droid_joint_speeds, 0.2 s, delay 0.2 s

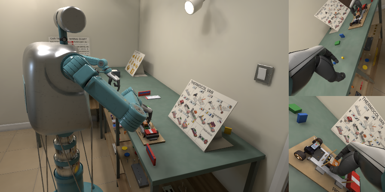R joints 44 46 -68 123 16 -88 82, 429 -199 43, 0 0 -100, 97 -24 0, 12, tips 15 27 124, 15 63 125, 6 45 63. L joints 63 71 -72 113 81 -46 -7, 443 270 112, -2 -1 -100, -69 72 1, 25, tips 15 -19 124, 15 -75 126, 6 -43 74. Torso joints 361. Base. Camera -153 -1057 600, 52 78 -35, 84 -54 4

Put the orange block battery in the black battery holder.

[0.00, 0.00, 0.00, 0.00, 0.00, 0.00, 0.00, 0.84, 0.000, -0.013, 0.001, 0.000, 0.011, -0.002, 0.000, 0.000, 0.000, 0.00, 0.00, 0.00, 0.00, 0.00, 0.00, 0.00, 0.73, 0.000, 0.000, 0.000, 0.000, 0.000, 0.000, 0.000, 0.000, 0.000, 0.000, 0.000, 0.000, 0.00]
